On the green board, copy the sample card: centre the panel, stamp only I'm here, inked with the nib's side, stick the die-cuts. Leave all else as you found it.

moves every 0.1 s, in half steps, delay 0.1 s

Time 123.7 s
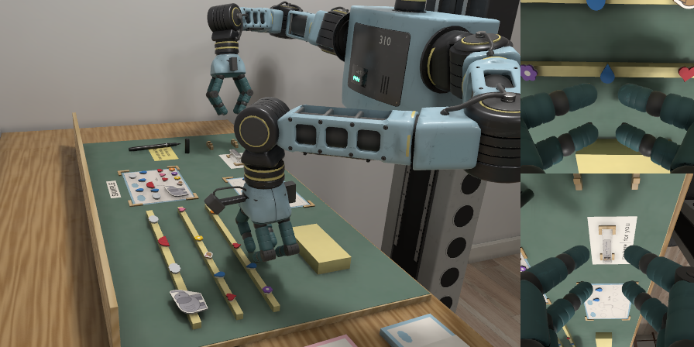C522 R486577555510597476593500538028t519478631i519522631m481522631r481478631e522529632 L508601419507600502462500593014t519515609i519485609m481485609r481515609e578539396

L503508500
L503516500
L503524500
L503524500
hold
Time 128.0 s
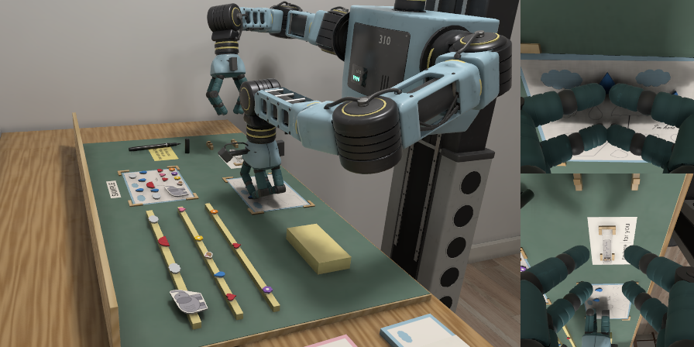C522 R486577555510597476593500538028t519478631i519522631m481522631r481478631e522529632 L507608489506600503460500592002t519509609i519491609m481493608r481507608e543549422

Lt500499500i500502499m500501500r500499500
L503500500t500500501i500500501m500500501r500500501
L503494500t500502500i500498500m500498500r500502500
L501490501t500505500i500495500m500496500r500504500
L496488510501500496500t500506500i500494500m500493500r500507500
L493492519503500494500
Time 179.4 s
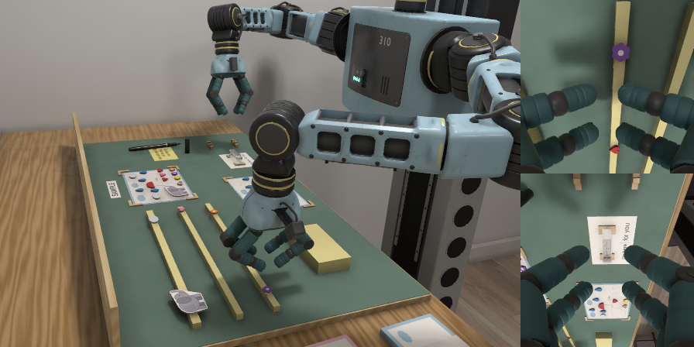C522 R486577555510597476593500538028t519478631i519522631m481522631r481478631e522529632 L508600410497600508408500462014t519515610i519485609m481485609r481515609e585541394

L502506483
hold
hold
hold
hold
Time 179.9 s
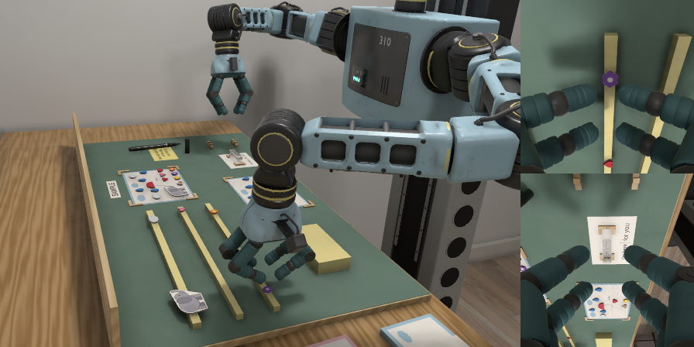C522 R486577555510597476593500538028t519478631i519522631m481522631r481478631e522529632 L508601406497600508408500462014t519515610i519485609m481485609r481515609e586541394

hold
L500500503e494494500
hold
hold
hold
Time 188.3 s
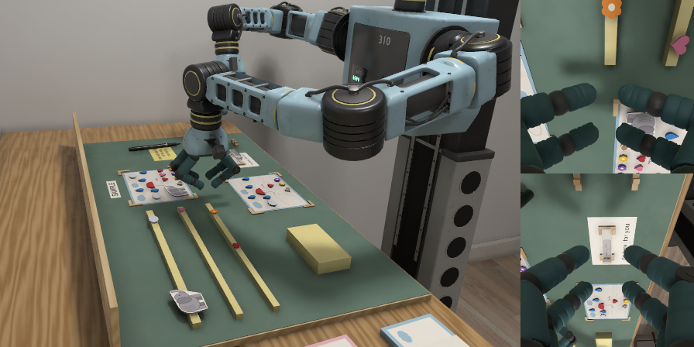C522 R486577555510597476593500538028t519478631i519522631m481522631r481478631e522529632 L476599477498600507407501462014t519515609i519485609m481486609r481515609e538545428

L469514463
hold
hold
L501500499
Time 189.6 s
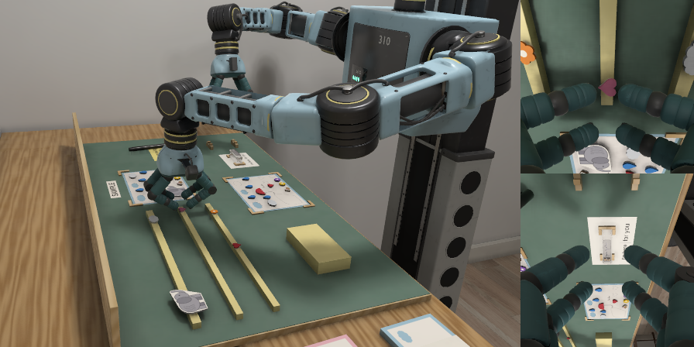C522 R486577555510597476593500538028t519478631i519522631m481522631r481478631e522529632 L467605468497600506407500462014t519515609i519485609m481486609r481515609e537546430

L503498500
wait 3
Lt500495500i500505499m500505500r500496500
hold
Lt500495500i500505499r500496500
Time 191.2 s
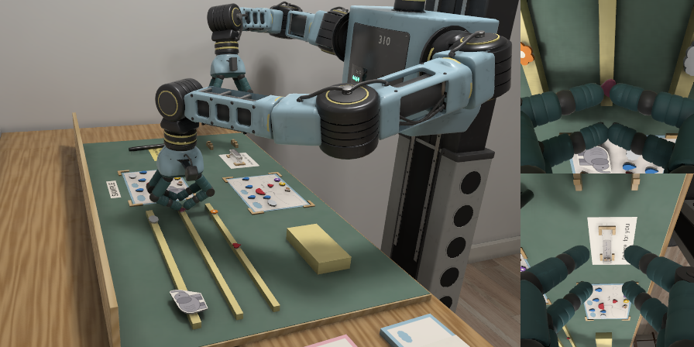C522 R486577555510597476593500538028t519478631i519522631m481522631r481478631e522529632 L467605468497600506407500462004t519509610i519490609m481494609r481508609e537546430

L533462534
L563460565
L589468595
L605482613
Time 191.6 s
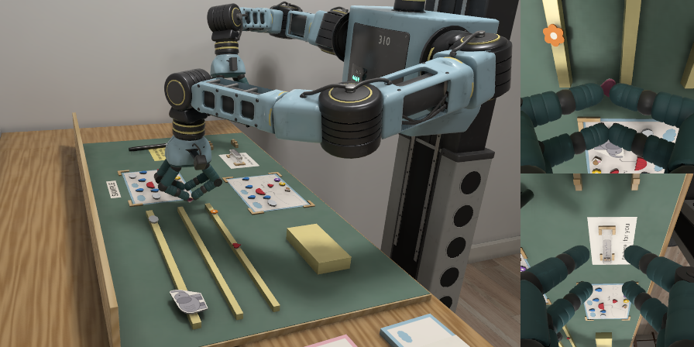C522 R486577555510597476593500538028t519478631i519522631m481522631r481478631e522529632 L472600474497600506407499462003t519509610i519489610m481494609r481508608e538545428

L611492619501498499500
L612498620
L612506617
L609520617501498499500
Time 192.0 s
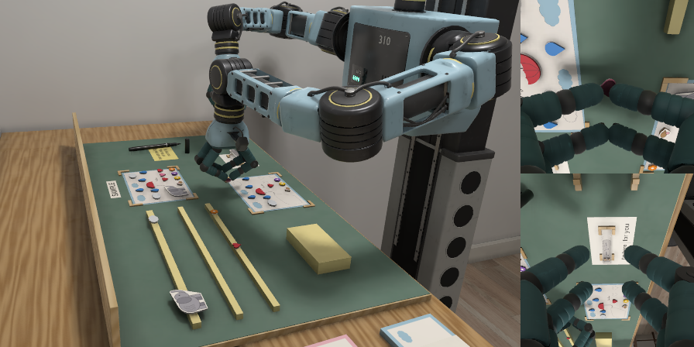C522 R486577555510597476593499538028t519478631i519522631m481522631r481478631e522529632 L492598496496600506408499461003t519509610i519489610m481494609r481508608e537548431

L595534601
L570542574
L542536543
L522522521
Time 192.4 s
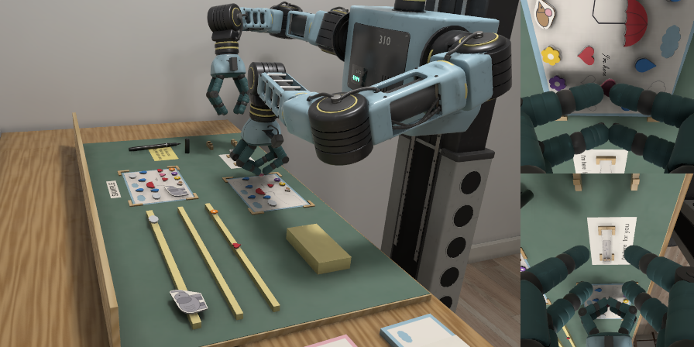C522 R486577555510597476593500538028t519478631i519522631m481522631r481478631e522529632 L506603511497600506408499460003t519509610i519489610m481494609r481508608e536552437

hold
hold
hold
L500502497500502500500
L498506496500504500500t500498499i500504497m500501499
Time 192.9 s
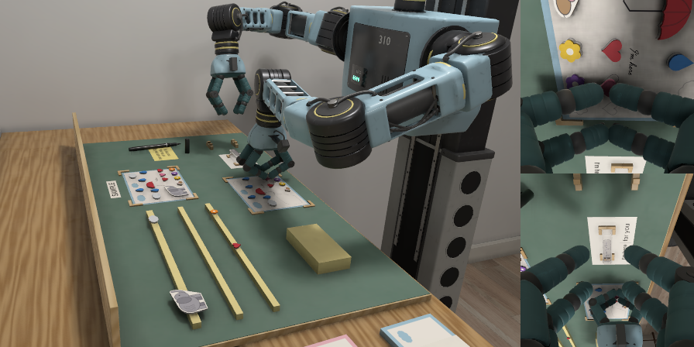C522 R486577555510597476593500538028t519478631i519522631m481522631r481478631e522529632 L508606514497600506408500461003t519509610i519489610m481494609r481508608e536554439

L498508496
L500508497
L501506499
hold
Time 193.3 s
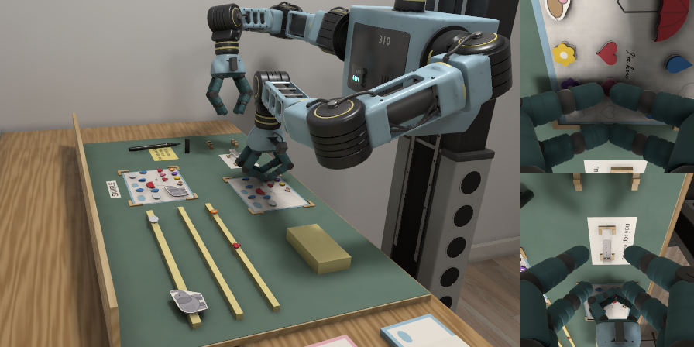C522 R486577555510597476593500538028t519478631i519522631m481522631r481478631e522529632 L508607514497600506407500462003t519509610i519490610m481494609r481508608e536554439

hold
L503500500t500499500i500502499r500499500
L503498500t500500501i500500501m500500501r500500501
L503494500t500502500i500498500m500498500r500502500
L500490500t500505500i500495500m500495500r500504500
L491490495504498501500t500506500m500491500r500506500
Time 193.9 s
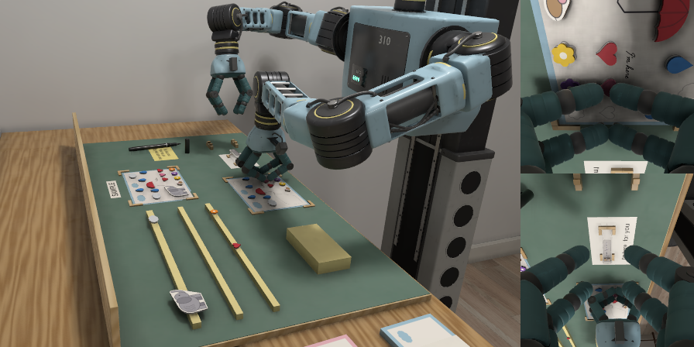C522 R486577555510597476593500538028t519478631i519522631m481522631r481478631e522529632 L508607514497600506407500462005t519510610i519489610m481494609r481509609e536554439

L484494491506496503500t500504499
L486502489506496503500
L493510496r500502500
L499512499
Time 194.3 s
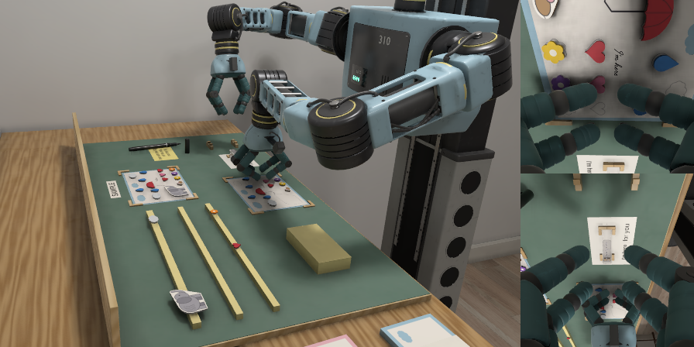C522 R486577555510597476593500538028t519478631i519522631m481522631r481478631e522529632 L506606513496600509408500461014t519515609i519485610m481486609r481514609e536554437

hold
L501498499
L500488497
L493476490
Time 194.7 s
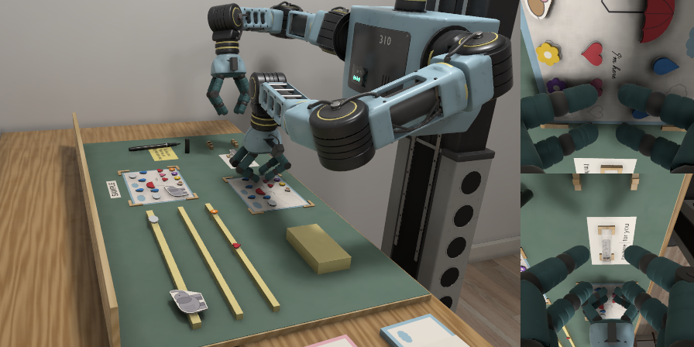C522 R486577555510597476593500538028t519478631i519522631m481522631r481478631e522529632 L505607513496600509408500460014t519515609i519485608m481485609r481515609e537554437

L481464476
L456458447
L431458418
L412470398
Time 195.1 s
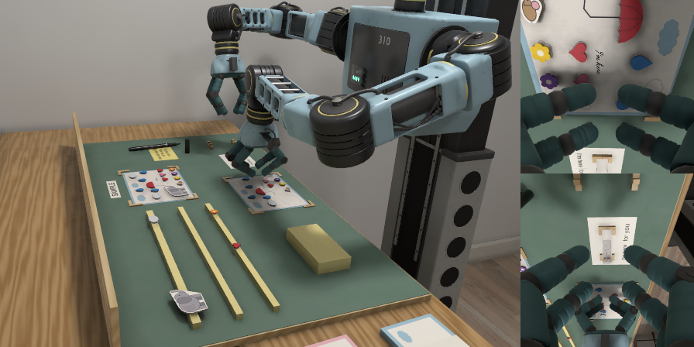C522 R486577555510597476593500538028t519478631i519522631m481522631r481478631e522529632 L502602509496600509408500460014t519515609i519484609m481485609r481515609e536551435

L404482387500502500500
L399492382
L399496382
L398498384
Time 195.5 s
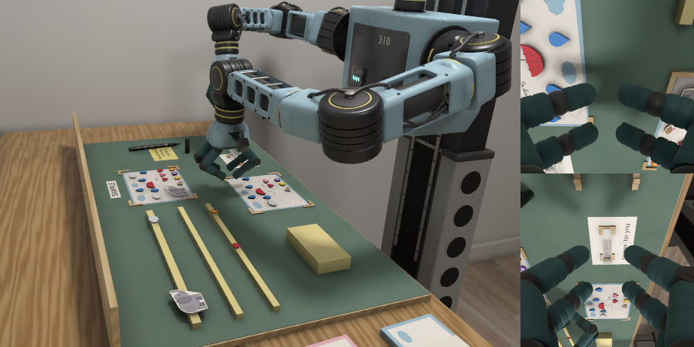C522 R486577555510597476593500538028t519478631i519522631m481522631r481478631e522529632 L485598491497600509408501461014t519515609i519484609m481485609r481515609e538547428

L399500382500502503500
L401504384
L404508389
L424514412
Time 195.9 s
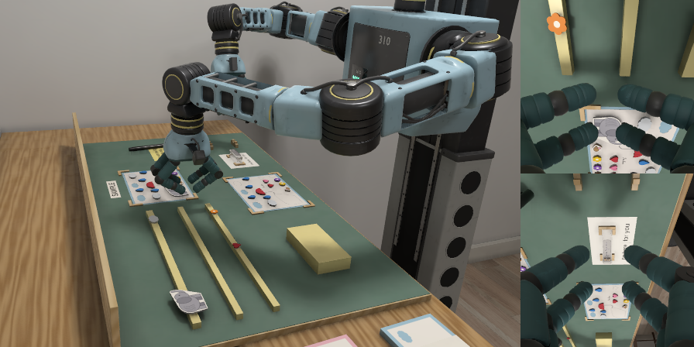C522 R486577555510597476593500538028t519478631i519522631m481522631r481478631e522529632 L467598471497599510407501462014t519515609i519484609m481485609r481515609e537544429

L446516438
L472512465
hold
hold
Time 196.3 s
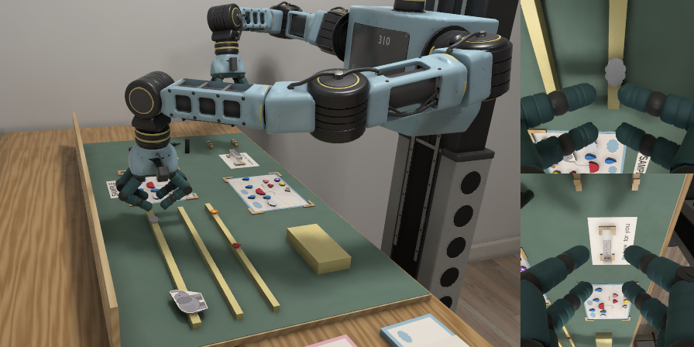C522 R486577555510597476593500538028t519478631i519522631m481522631r481478631e522529632 L456601458497599511407501462014t519515609i519484609m481485609r481515609e533542436

hold
hold
hold
hold
L504500501
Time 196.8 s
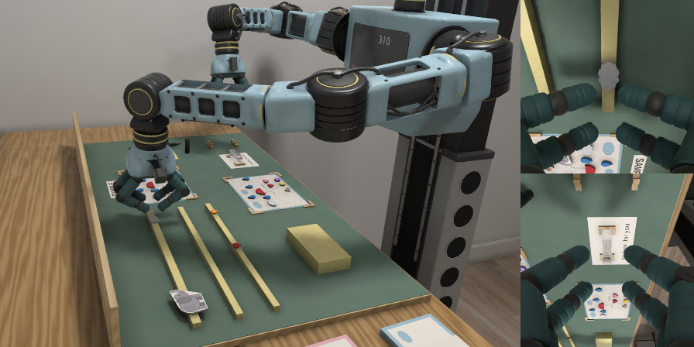C522 R486577555510597476593500538028t519478631i519522631m481522631r481478631e522529632 L456601458496599510407500462014t519515609i519484609m481485609r481515609e533542436

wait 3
L504506498t500502500i500498500m500498500r500502500
L503514500
L501520499500498500500
L501522499
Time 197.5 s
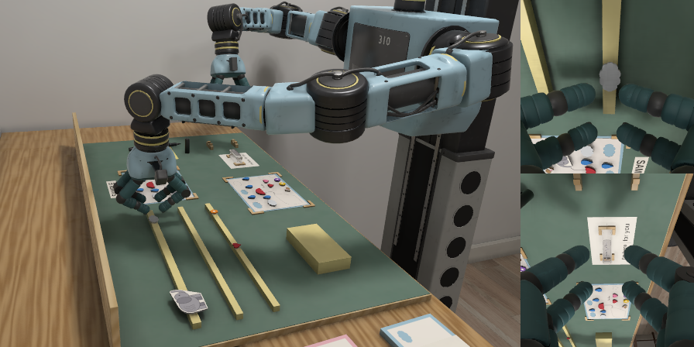C522 R486577555510597476593500538028t519478631i519522631m481522631r481478631e522529632 L456602458496599510407500462017t519516609i519483610m481484609r481516609e533543436

hold
hold
L503500500
hold
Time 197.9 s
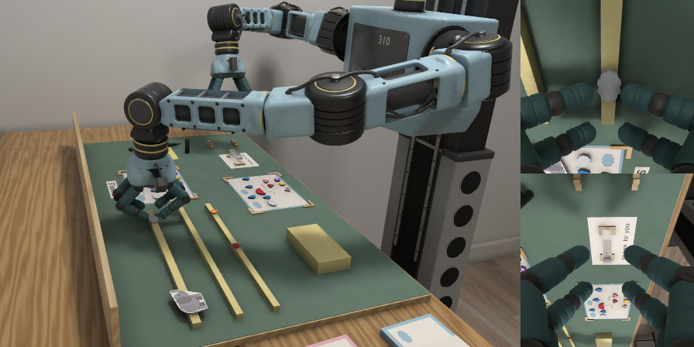C522 R486577555510597476593500538028t519478631i519522631m481522631r481478631e522529632 L456605458496599510408500461018t519517609i519483610m481483609r481517609e533544437

hold
Lt500495500i500505500m500505500r500495500
hold
Lt500495500i500505500m500505500r500495500
Lt500501500i500505500m500505500r500495500
Lt500501500i500505500m500505500r500495500
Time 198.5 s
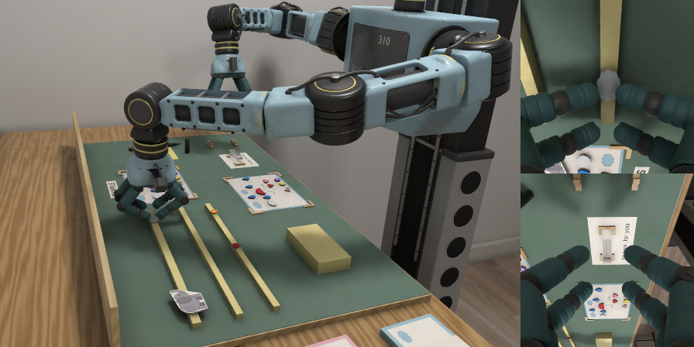C522 R486577555510597476593500538028t519478631i519522631m481522631r481478631e522529632 L456605458496599510408500461010t519513609i519487610m481487609r481513609e533544438

Li500503500m500505500r500495500
Li500500499m500505500r500495500
Li500501499m500501500r500500499
Lt500498499i500504498m500502498r500498498
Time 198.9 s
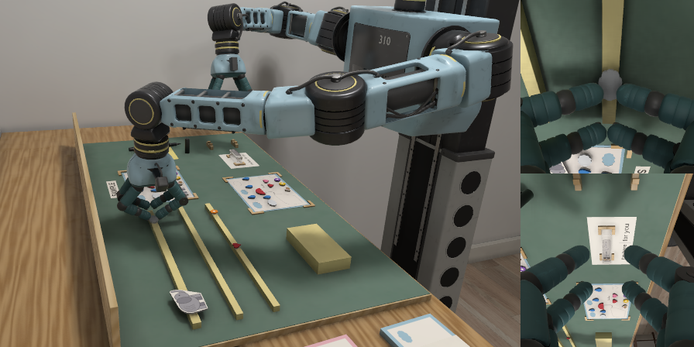C522 R486577555510597476593500538028t519478631i519522631m481522631r481478631e522529632 L456605458496599510408500461008t519514609i519489610m481492609r481508609e533544438

Li500504498
L504498498t500497499i500505498m500502498
L506484503i500504498
L513470512
L534462543r500498499
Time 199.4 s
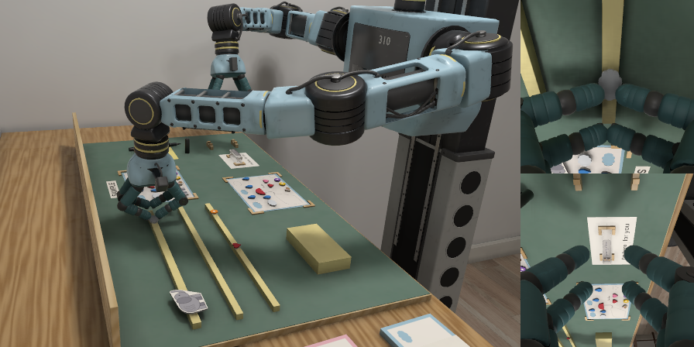C522 R486577555510597476593499538028t519478631i519522631m481522631r481478631e522529632 L456604458496599510408500461007t519513609i519490609m481493608r481507608e533543436

L554464576
L573474600
L581486612
L584494618
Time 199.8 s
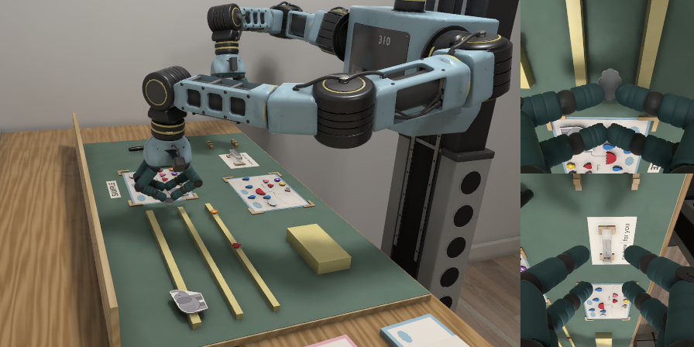C522 R486577555510597476593500538028t519478631i519522631m481522631r481478631e522529633 L463599469495599509408499461007t519513609i519490609m481493608r481507608e535543432

L585498619
L587500621501498499500
L585504619
L582518614
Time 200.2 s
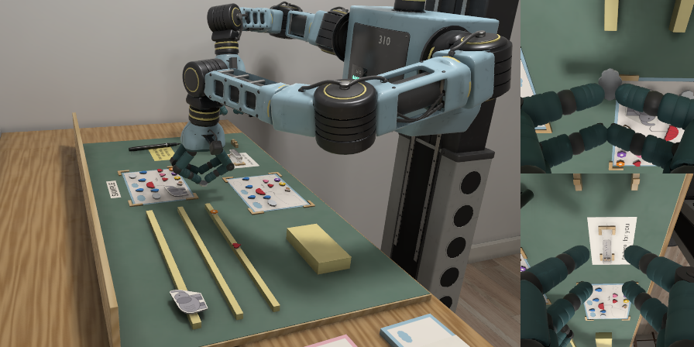C522 R486577555510597476593499538028t519478631i519522631m481522631r481478631e522529632 L477598489495599509408499461007t519513609i519490609m481493608r481507608e536545432

L575532604
L559540580
L538538553
L520524525
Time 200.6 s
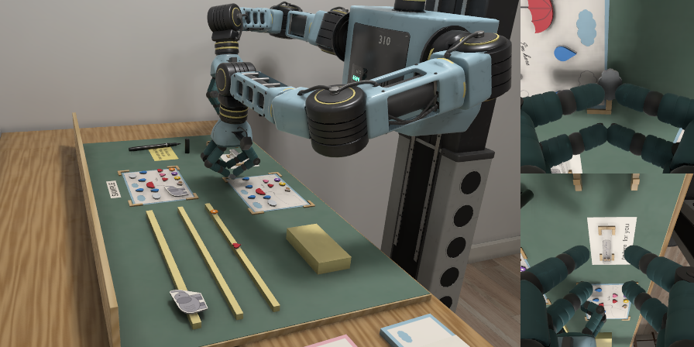C522 R486577555510597476593500538028t519478631i519522631m481522631r481478631e522529632 L490604508495599509408499460007t519513609i519490609m481493608r481507608e534550439

L510512510
hold
hold
hold
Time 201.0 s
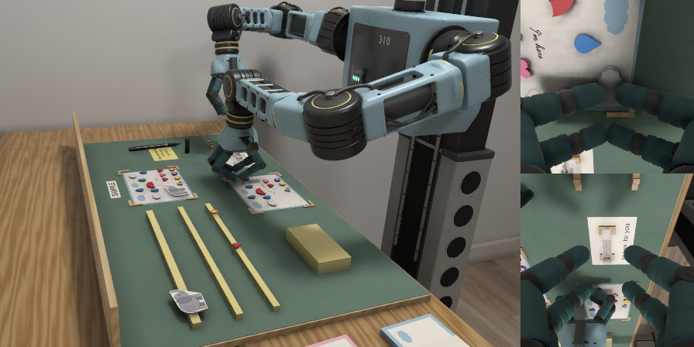C522 R486577555510597476593500538028t519478631i519522631m481522631r481478631e522529632 L492606511496599509408500460007t519513609i519490609m481493608r481507608e534551440

hold
hold
L500498497
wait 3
L503502500
L503504500
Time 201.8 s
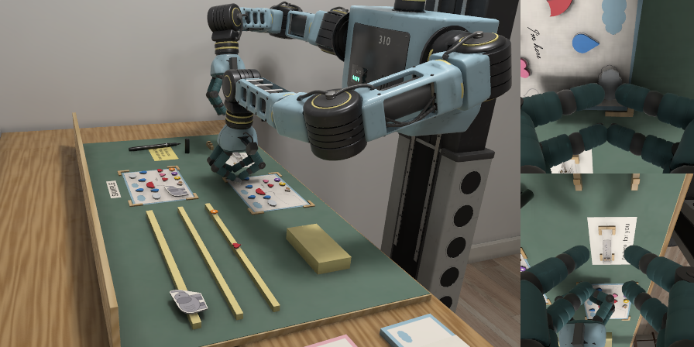C522 R486577555510597476593500538028t519478631i519522631m481522631r481478631e522529632 L492606511496599509408500460007t519513609i519490609m481493608r481507608e534551440

L503508500500498500500
L503508500
hold
L503502500
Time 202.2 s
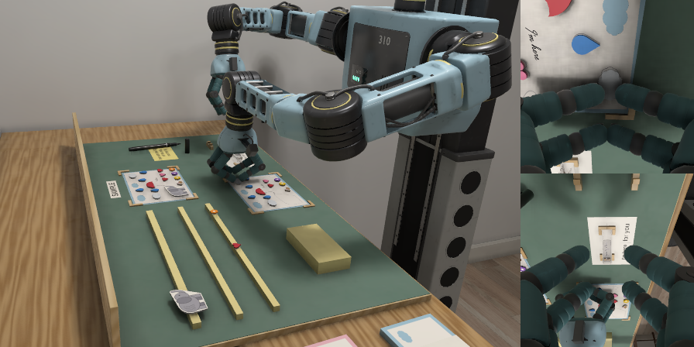C522 R486577555510597476593500538028t519478631i519522631m481522631r481478631e522529632 L492607511496599509409500460007t519513609i519490609m481493608r481507608e534551440

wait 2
L503500500t500499499i500502499m500501499r500499499
L503498500t500500501i500500501m500501500r500500501
L503492500t500502500i500498500m500498500r500502500
L500488497t500505500i500495500m500495500r500505500
L490490490500502500500i500493500m500492500r500508500
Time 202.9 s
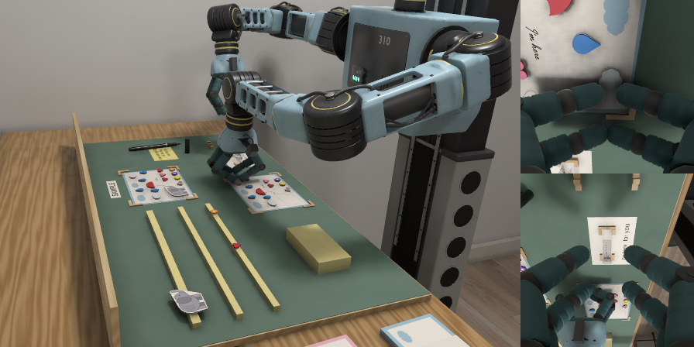C522 R486577555510597476593500538028t519478631i519522631m481522631r481478631e522529632 L492607511496599509409500460008t519514610i519490610m481493609r481508609e534551440

L481496485t500502500m500492500r500508500
L483504486
L491510492t500499500
L500512497
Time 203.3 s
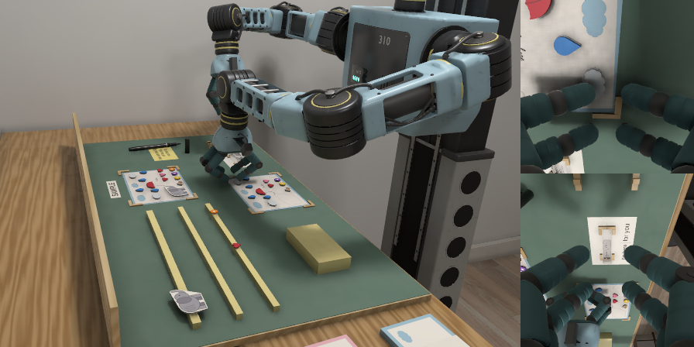C522 R486577555510597476593500538028t519478631i519522631m481522631r481478631e522529632 L489607509496599509408500460017t519517609i519484609m481484609r481516608e534551440

Lr500501501
L501498499
L501490496
L500478489
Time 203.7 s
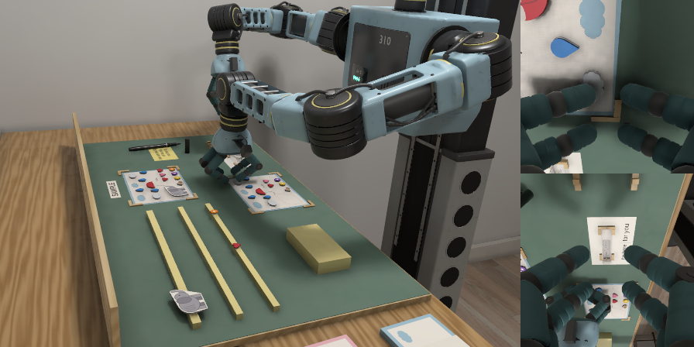C522 R486577555510597476593500538028t519478631i519522631m481522631r481478631e522529632 L489607509496600509408500460017t519517609i519484608m481484609r481517609e534551440

L499466475
L494458442
L489458407
L484468377499502499500
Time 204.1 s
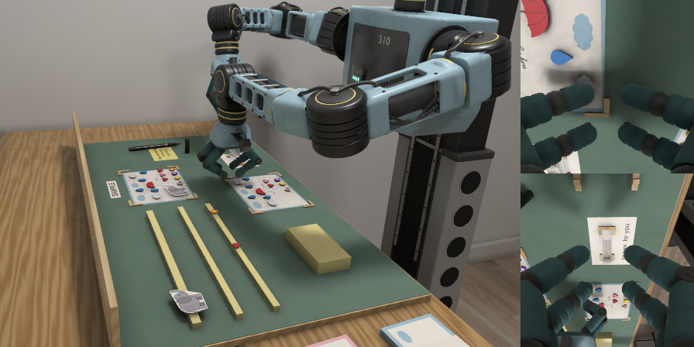C522 R486577555510597476593500538028t519478631i519522631m481522631r481478631e522529632 L488601500496599509408500460018t519517609i519483609m481484609r481517609e536548434

L482482365
L482496362497504500500
L484506369497502500500
L489512396497502500500
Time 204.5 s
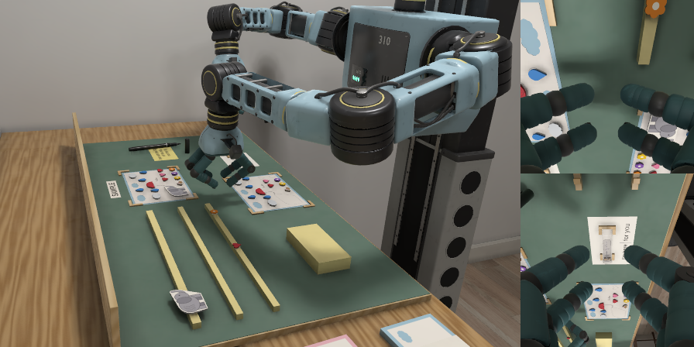C522 R486577555510597476593500538028t519478631i519522631m481522631r481478631e522529632 L484599480496600509408500462018t519517609i519483609m481484609r481517609e541546423

L491514428
L498512462
L500506483
hold
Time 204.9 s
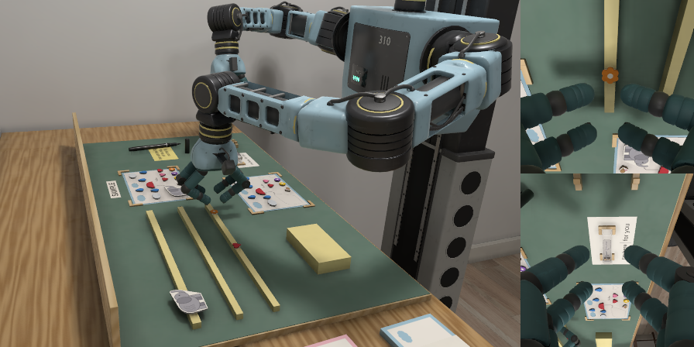C522 R486577555510597476593500538028t519478631i519522631m481522631r481478631e522529632 L483601468497600508407500462018t519517609i519483609m481484609r481517609e546546417

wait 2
L503506500
L501516501
L501522501
L501522499
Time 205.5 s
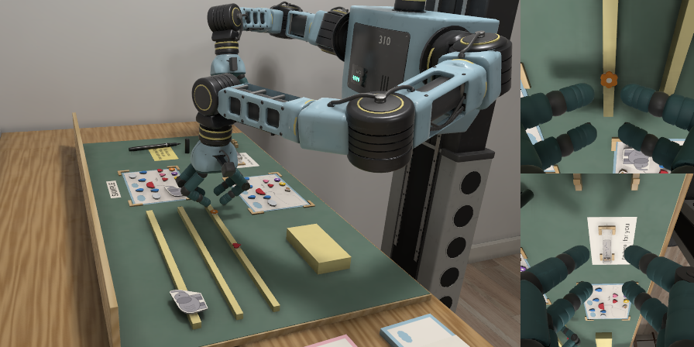C522 R486577555510597476593500538028t519478631i519522631m481522631r481478631e522529632 L483603468497600508407500462018t519517609i519483609m481484609r481517609e546547417

L501514499
hold
hold
hold
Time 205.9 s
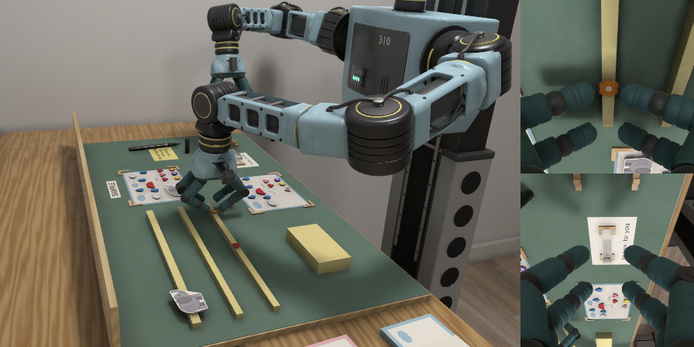C522 R486577555510597476593500538028t519478631i519522631m481522631r481478631e522529632 L483605468497600508407500462018t519517609i519483609m481484609r481517609e546548418

Lt500495500i500505500m500505501r500495500
hold
Lt500495500i500505500r500495500
Lt500495500i500505500m500505500r500495500
Lt500495500i500505500m500505500r500495500
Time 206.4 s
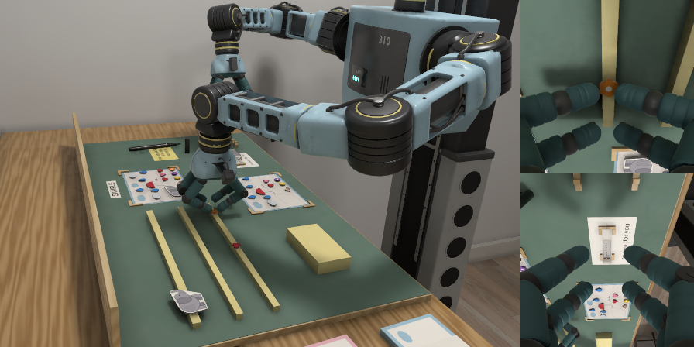C522 R486577555510597476593500538028t519478631i519522631m481522631r481478631e522529632 L483605468497600508407500462009t519512609i519487609m481488609r481513609e546548418

Lt500495500i500505500m500505500r500495500
Lt500500499i500505500m500505500r500495500
Lt500498498i500502498m500501499r500499499
Lt500497497i500504496m500502497r500498497
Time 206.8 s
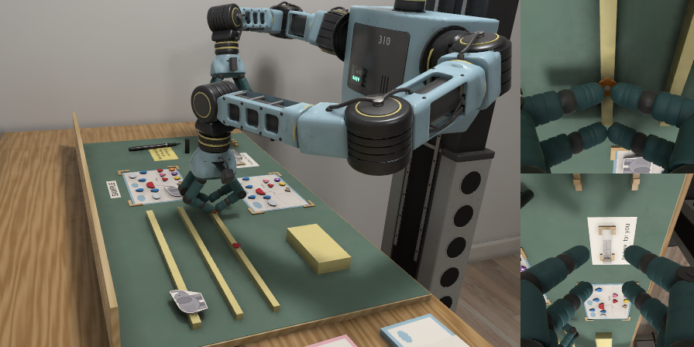C522 R486577555510597476593500538028t519478631i519522631m481522631r481478631e522529632 L482605468496600508407500462004t519510611i519490610m481493610r481508609e546547418

hold
L503498500r500498498
L509484508
L516468524
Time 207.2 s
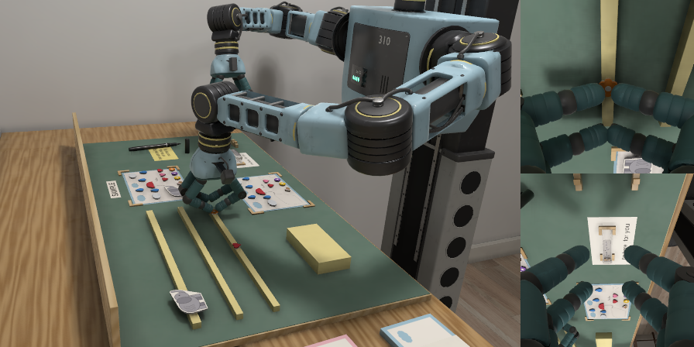C522 R486577555510597476593500538028t519478631i519522631m481522631r481478631e522529632 L483605468497600508407500462004t519510610i519490609m481494608r481507608e546547418

L536460561500498500500
L554464600
L570476630
L576488641
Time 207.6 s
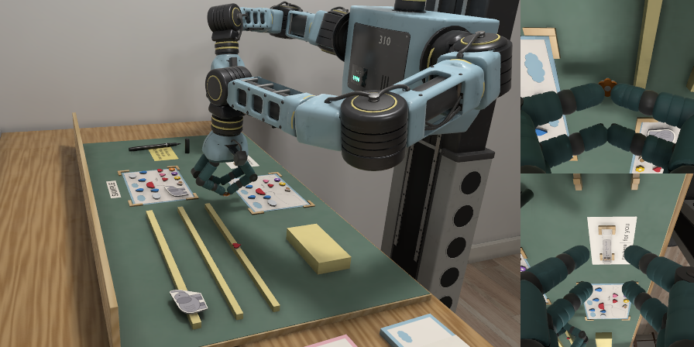C522 R486577555510597476593500538028t519478631i519522631m481522631r481478631e522529632 L489599480496600508408499461004t519510609i519490610m481494608r481507608e544546419

L580496645
L580500642501498499500
L579512641
L574526631
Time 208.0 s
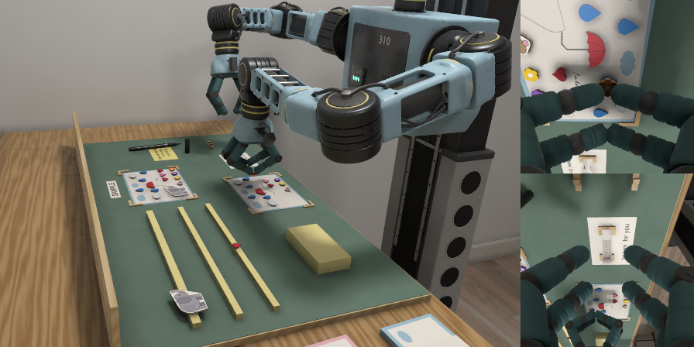C522 R486577555510597476593499538028t519478631i519522631m481522631r481478631e522529632 L502598505496600507408499461004t519510609i519490610m481494608r481507608e538548430

L558538605
L540540571
L524530536
hold
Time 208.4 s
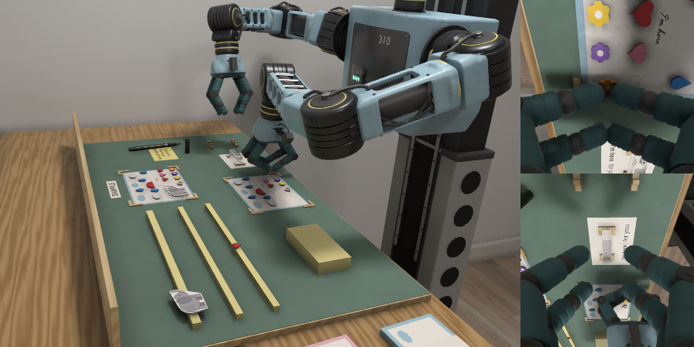C522 R486577555510597476593500538028t519478631i519522631m481522631r481478631e522529632 L511605522497600507408500460004t519510609i519490610m481494608r481507608e534552444

L504504501
hold
hold
L500502500
L497506500
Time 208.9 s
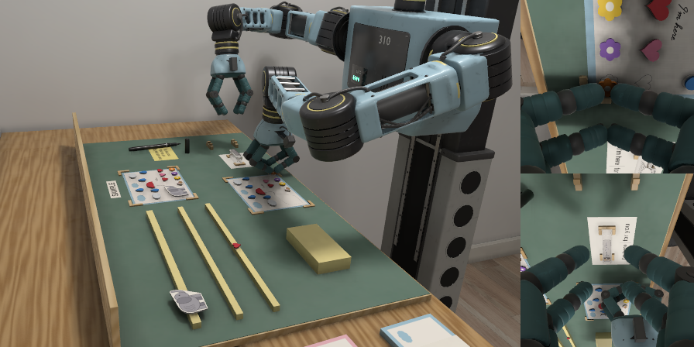C522 R486577555510597476593500538028t519478631i519522631m481522631r481478631e522529632 L512606523497600508408500461004t519510609i519490610m481494608r481507608e534553445

L499510499
L500510500
hold
hold
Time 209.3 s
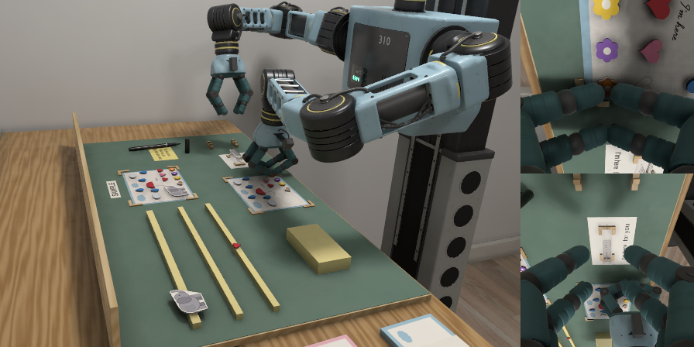C522 R486577555510597476593500538028t519478631i519522631m481522631r481478631e522529632 L511607523497600508408500461004t519510609i519490609m481494608r481507608e534554445

L503500500t500498499i500503498
L503498500t500499500i500501500m500501500r500499500
L503494500t500501500i500499500m500499500r500501500
L501488499t500504500i500496500m500496500r500503500
L494490494501500501500t500506500i500494500m500494500r500506500
L486494489503500503500t500504500i500496500m500493500r500506500
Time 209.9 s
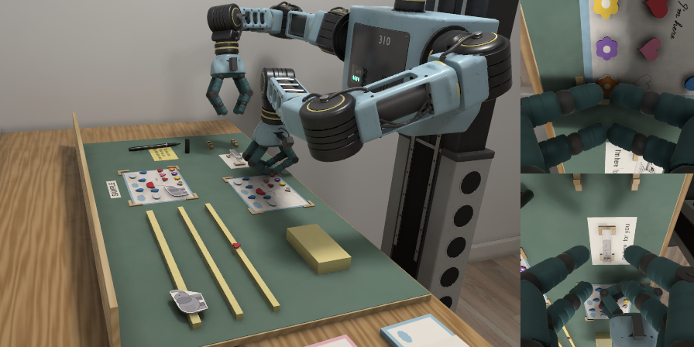C522 R486577555510597476593500538028t519478631i519522631m481522631r481478631e522529632 L511606523497600508408500461007t519512609i519488609m481492608r481508608e534553445

L487504490m500495501r500505501
L493510493
L500512497m500498501r500502501
hold
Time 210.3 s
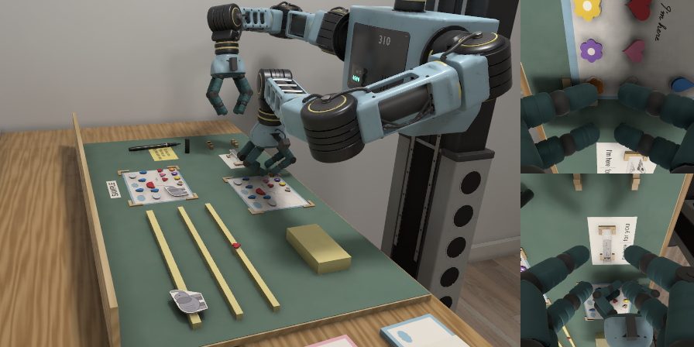C522 R486577555510597476593500538028t519478631i519522631m481522631r481478631e522529632 L509607522496600509408500461013t519515609i519486609m481486609r481514609e534553444

L501498499i500499501
L501488496
L500476486i500498502
L498466470i500499501
